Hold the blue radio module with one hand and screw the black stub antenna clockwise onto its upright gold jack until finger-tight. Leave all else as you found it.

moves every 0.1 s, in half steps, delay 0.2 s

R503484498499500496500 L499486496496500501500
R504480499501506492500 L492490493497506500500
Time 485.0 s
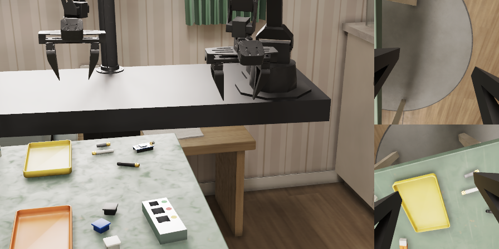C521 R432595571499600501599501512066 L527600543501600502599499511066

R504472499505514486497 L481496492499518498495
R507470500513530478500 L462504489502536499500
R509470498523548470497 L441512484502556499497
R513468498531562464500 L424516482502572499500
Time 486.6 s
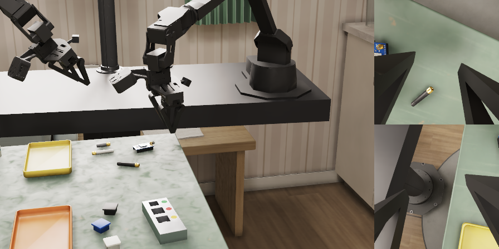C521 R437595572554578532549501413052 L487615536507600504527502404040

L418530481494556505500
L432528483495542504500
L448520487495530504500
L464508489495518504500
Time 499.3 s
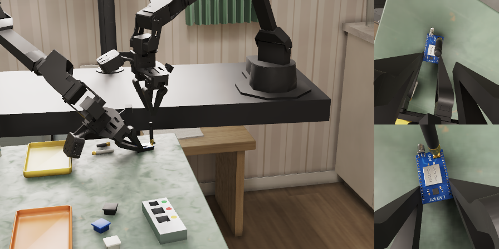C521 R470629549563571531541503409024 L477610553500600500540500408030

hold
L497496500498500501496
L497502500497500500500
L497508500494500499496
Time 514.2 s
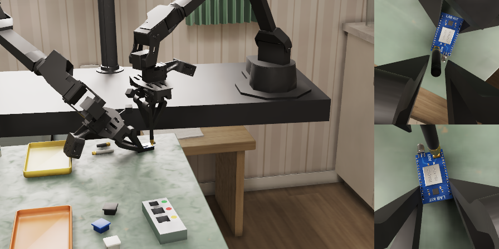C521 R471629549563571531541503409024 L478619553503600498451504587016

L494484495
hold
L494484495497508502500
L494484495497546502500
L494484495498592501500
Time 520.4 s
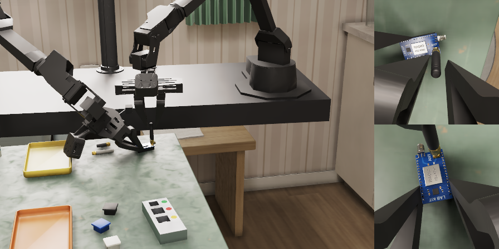C521 R471629549563571531541503409024 L478619553503600497599497511016

L494484495493360508500
L494484495493360508500
L495484496493360508500
L495484496493360508500
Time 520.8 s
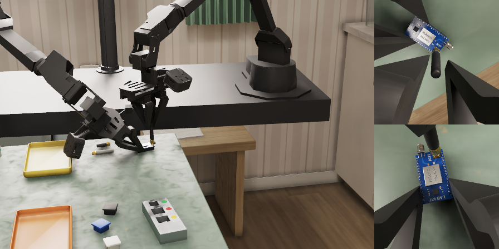C521 R471629549563571531541503409024 L478619553503600497558500581016

L495484496493360508500
L495484496493368508500
L495484496495408506500
L495484496496452505500
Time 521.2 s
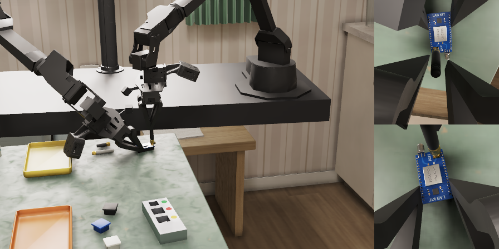C521 R471629549563571531541503409024 L478619553503600497479503598016

hold
L495484496497496502484
hold
hold
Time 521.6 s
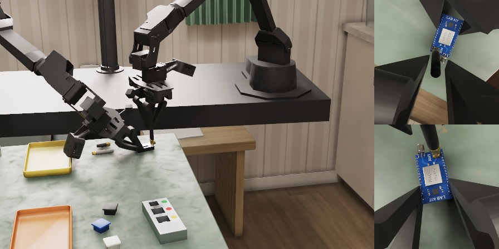C521 R471629549563571531541503409024 L478620553503600497450504587013

hold
L495484496497508502500
L495484496498546501500
L495484496499592498500
L495484496499626498500
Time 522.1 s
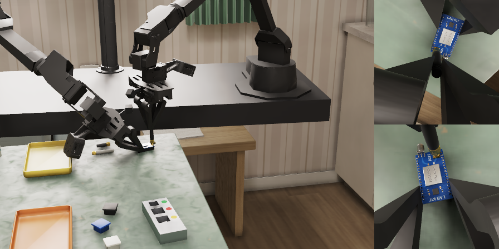C521 R471629549563571531541503409024 L478619553503600497452504587007

L495484496499638498500
L495484496499642498500
L495484496499642498500
L495484496500642497500
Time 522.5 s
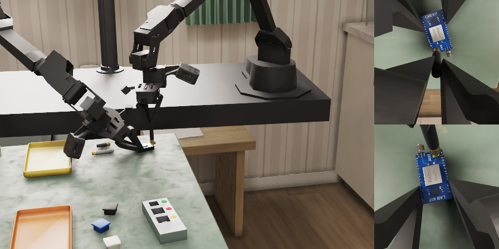C521 R471629549563571531541503409024 L478620553503600497520502598007

L495484496500640497500
L495484496500640497500
L495484496500640497500
L495484496500642497500
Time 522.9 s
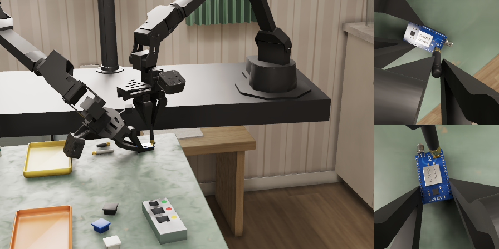C521 R471629549563571531541503409024 L478620553503600497586499551007

L495484496500642497500
L495484496500642497500
L495484496500640497500
L495484496500640497500
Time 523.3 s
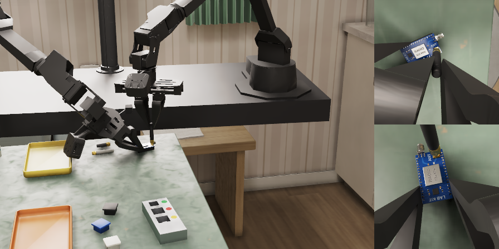C521 R471629549563571531541503409024 L478620553503600497595497470007

L495484496500640497500
L495484496500640497500
L495484496500642497500
L495484496500642497500
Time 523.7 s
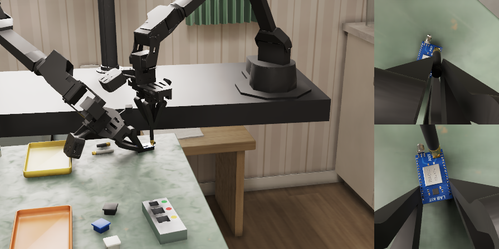C521 R471629549563571531541503409024 L478620553503600497542496409007

L495484496500642497500
L495484496500640497500
L495482496500640497500
L493482498499640498500
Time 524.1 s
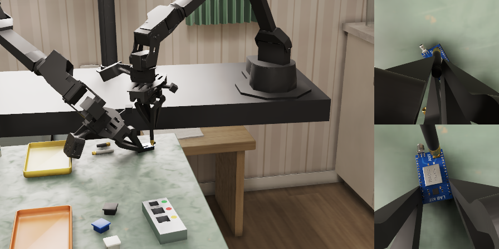C521 R471629549563571531541503409024 L478620553503600497460499408007

L493482498499642498500
L495484496499642498500
L495484496499642498500
L495484496500640497500
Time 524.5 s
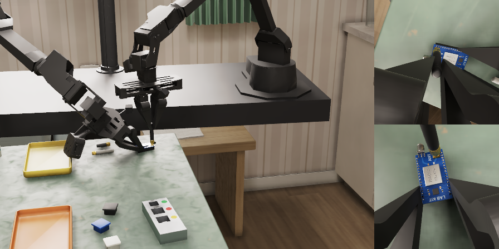C521 R471629549563571531541503409024 L478620553503600497405502468007

L495484496499632498500
L495484496500594500500
L495484496498550501500
hold
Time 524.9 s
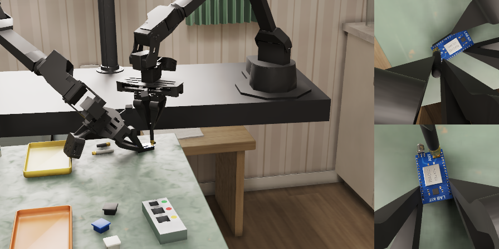C521 R471629549563571531541504409024 L478620553503600497411504546007

hold
L495484496497502502510
L495484496497502502509
hold
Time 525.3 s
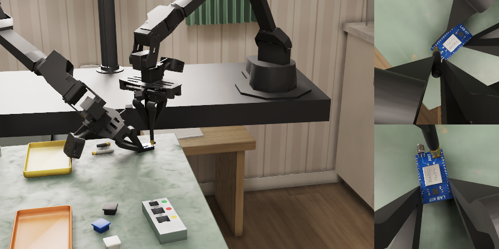C521 R471629549563571531541504409024 L478620553503600497418504557007

hold
L495484496496478505500
L495484496496434505500
L495484496495394506500
L495482496495372506500
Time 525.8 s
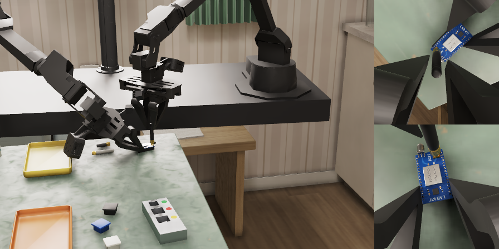C521 R471629549563571531541504409024 L478620553503600497417504556016

L495482496493366508500
L494482495493364508500
L494482495493364508500
L494482495493366508500
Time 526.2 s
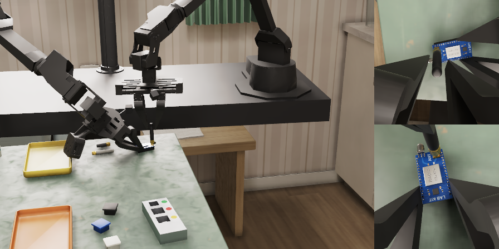C521 R471629549563571531541504409024 L478620553503600497400503491016

L494482495493366508500
L494482495493366508500
L494482495493366508500
L494482495493366508500
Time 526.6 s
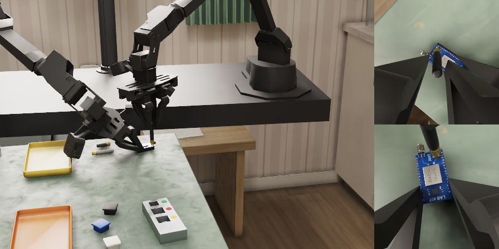C521 R471629549563571531541504409024 L478620553503600497438500422016

L494482495493366508500
L494482495493364508500
L494482495493364508500
L494482495493366508500
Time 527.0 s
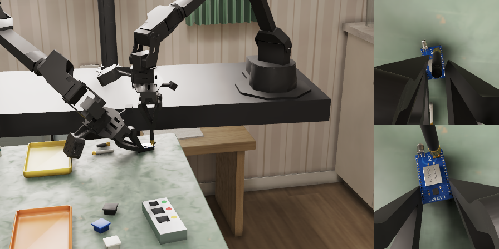C521 R471629549563571531541504409024 L478620553503600497513497401016

L494482495493366508500
L494482495493366508500
L494482495493364508500
L494482495493366508500
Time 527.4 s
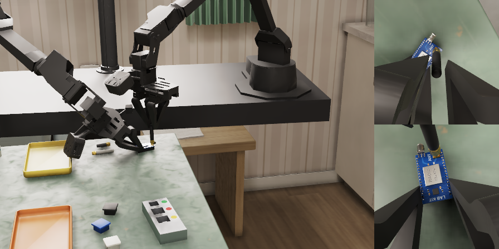C521 R471629549563571531541504409024 L478620553503600497581496441016

L494482495493366508500
L494482495493366508500
L494482495493366508500
L494482495493366508500
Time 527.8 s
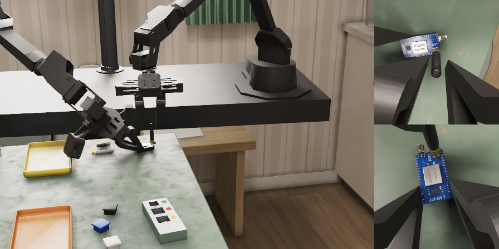C521 R471629549563571531541504409024 L478620553503600497598497518016

L494482495493366508500
L494482495493364508500
L494482495493364508500
L494482495493364508500
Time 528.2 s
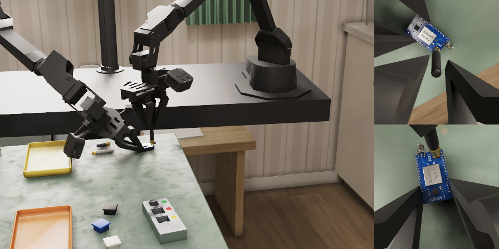C521 R471629549563571531541504409024 L478620553503600497556501583016

L494482495493390508500
L494482495495432506500
hold
hold
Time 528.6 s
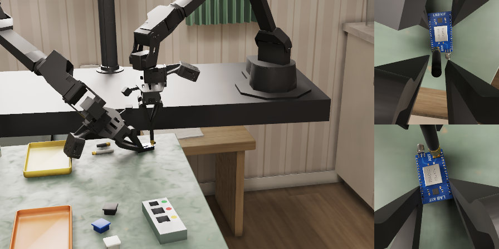C521 R471629549563571531541504409024 L478620553503600497481503598016

L494482495498498504484
hold
hold
L494482495495500504500
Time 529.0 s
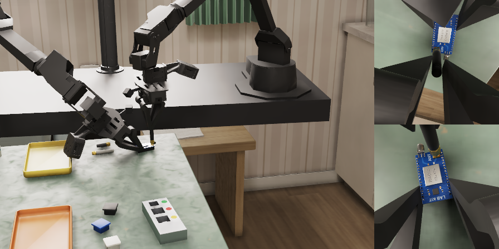C521 R471629549563571531541504409024 L478620553503600497469503595007

L494482495497524502500
L494482495498568501500
L494482495499612498500
L494482495499634498500
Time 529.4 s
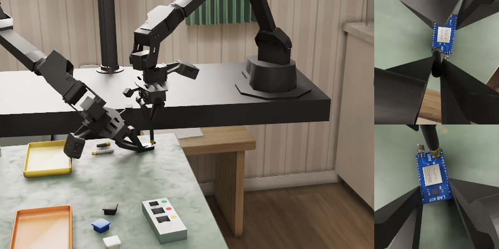C521 R471629549563571531541503409024 L478620553503600498475503597007

L494482495499638498500
L494482495499638498500
L494482495499638498500
L492482496499640498500
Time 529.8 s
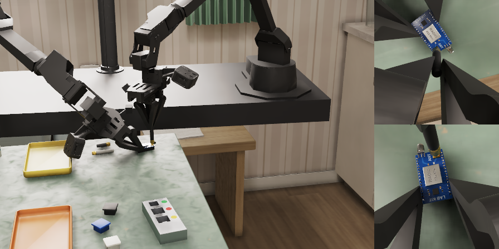C521 R471629549563571531541503409024 L478620553503600497549501587007

L492482496499640498500
L493482498499640498500
L495482496499640498500
L495482496500640497500
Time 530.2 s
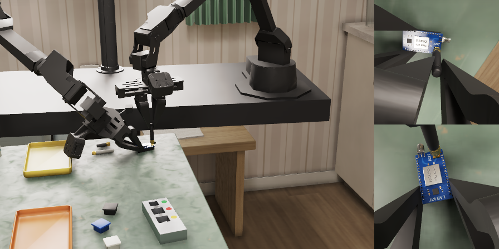C521 R471629549563571531541503409024 L478620553503600497597498523007

L494482495500640497500
L494482495500640497500
L494482495500640497500
L494482495499638498500
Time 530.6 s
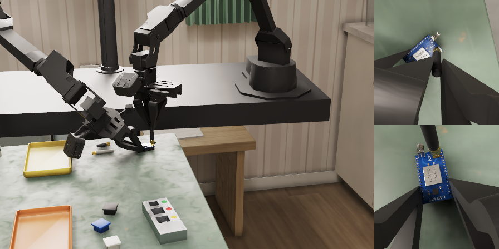C521 R471629549563571531541503409024 L478620553503600497583496444007

L494482495499638498500
L494482495499640498500
L494482495499640498500
L494482495499640498500
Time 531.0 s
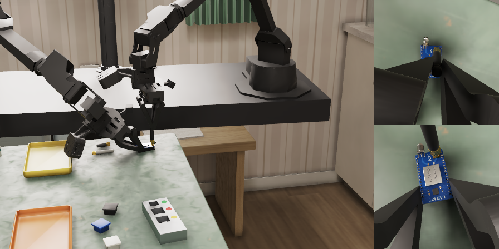C521 R471629549563571531541503409024 L478620553503600497515497401007

L494482495500640500500
L495482494500640500500
L495482494500638500500
L495482494499638498500
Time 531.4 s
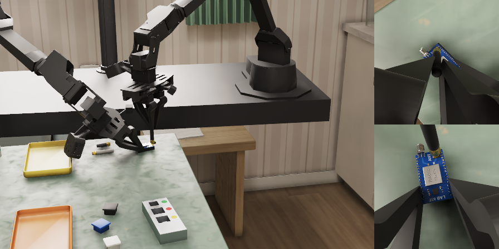C521 R471629549563571531541503409024 L478620553503600497437500422007

L495482494499638498500
L495482494499638498500
L495482494500616500500
L495482494498572501500
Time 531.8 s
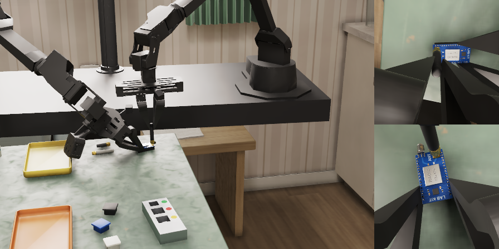C521 R471629549563571531541503409024 L478620553503600497400503493007

hold
hold
L494482495497532502500
L494482495497556502500
